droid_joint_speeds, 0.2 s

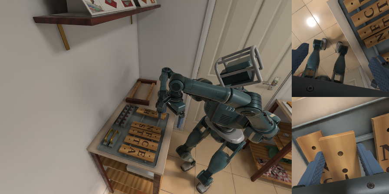R joints 111 74 -110 128 -86 86 104, 348 -293 88, 1 0 -100, 78 63 1, 58. L joints 138 -10 -127 45 -27 99 -136, 480 -34 359, 0 0 -100, 0 -100 0, 110. Torso joints 358. Base. Camera 821 319 854, -38 -70 -60, -87 49 -1

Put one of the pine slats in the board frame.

[0.09, 0.87, 0.12, 0.10, -0.06, 0.40, -0.74, 0.56, 0.00, 0.01, 0.00, 0.01, 0.00, -0.01, 0.00, 0.00, 0.000, 0.000, 0.000, 0.00]
